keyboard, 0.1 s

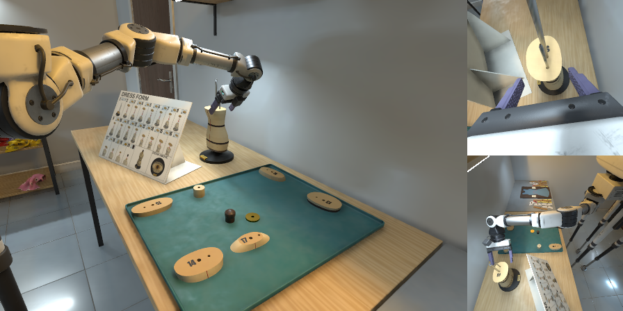R -41 224 1039, -45 72 53, 76 0 65, 89. Base. Camera 447, 1 37 93, 100 -2 0

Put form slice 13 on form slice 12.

> d12 f5 s19 k1 q5 l2 x10
